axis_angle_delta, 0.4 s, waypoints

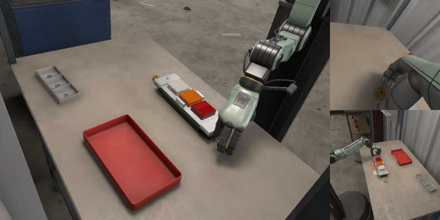R 503 57 31, 0 0 -100, 100 10 0, 47, tips 19 23 149, 31 88 150, 8 88 150, -13 49 80. Base. Camera 1071 214 597, -61 -44 -65, -65 75 10

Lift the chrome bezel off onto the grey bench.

position: -0.3 -1.2 5.6; rotation: -0.13 0.05 -0.99 1.4; gripper: 7.8; thumb: 0.0 -1.6 0.0; index: 0.0 1.8 0.0; middle: 0.0 1.8 0.0; ring: 0.0 0.0 0.0
base: 0.0 0.0 0.0
